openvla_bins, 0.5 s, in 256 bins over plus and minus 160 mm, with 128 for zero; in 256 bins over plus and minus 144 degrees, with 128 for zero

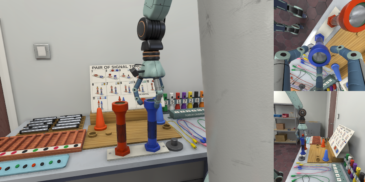R 55 39 599, 3 98 19, -31 -18 93, 64, tips 0 -41 146, 35 20 146, -34 20 146. Base. Camera 351, -3 -98 -19

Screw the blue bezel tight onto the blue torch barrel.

128 128 128 128 128 128 67 128 143 124 112 118 123 144 119 123 128 128 128
